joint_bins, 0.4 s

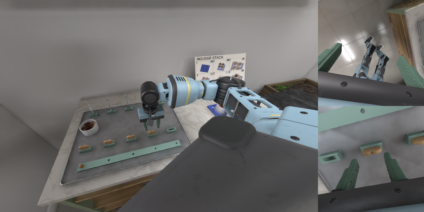R joints 91 53 -78 113 78 -92 -96, 445 -251 78, 0 -1 -100, 42 91 -1, 51. L joints 144 74 -86 129 121 -111 90, 303 332 335, -1 0 -100, 49 -87 -1, 110. Torso joints 455. Base. Head -39 42. Camera 149 -53 538, 57 -47 -67, -64 -77 0

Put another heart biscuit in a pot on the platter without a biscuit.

125 125 126 125 124 131 128 117 128 128 128 128 128 128 128 255 128 128 128 128 128 128
